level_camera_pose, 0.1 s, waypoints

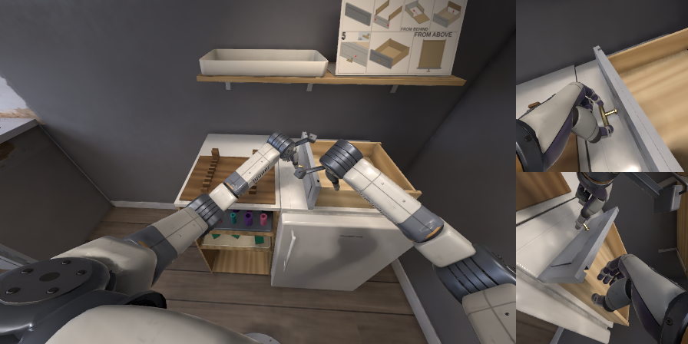R 267 442 423, 42 91 -2, 5 0 100, 29, tips 15 25 125, 21 69 126, 4 69 125, -13 69 122, -27 71 109. L 169 500 583, 40 92 -2, -5 0 -100, 28, tips 15 -18 124, 15 -77 125, 6 -45 63, -10 -43 56, -22 -42 51. Base. Head 22 43. Camera 574, 0 68 73, 100 0 0
R567610356542591498505500600029t500500500i500500500m500500500r500500500l500500500 L542625396540592498495500400028t500500500i500500500m500500500r500500500l500500500 B500500500 E500500

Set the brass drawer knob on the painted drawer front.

R567610356542591498505499600029r501500500l500499500 L542625396540592498495500400034t500505500i500495500l501501500 E497500
